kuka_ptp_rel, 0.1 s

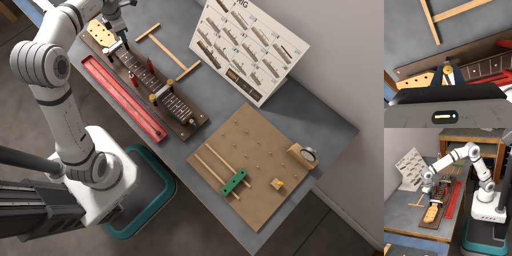R joints -37 22 91 0 67 51, 493 322 91, 0 0 -100, -24 -97 0, 24. Torso joints 355. Camera 251 -362 891, 20 23 -95, 72 -70 -2

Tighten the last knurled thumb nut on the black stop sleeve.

PTP_REL {A1 -0.11, A2 -0.06, A3 0.09, A4 -0.25, A5 -0.01, A6 12.98}
GRIP(0.0)
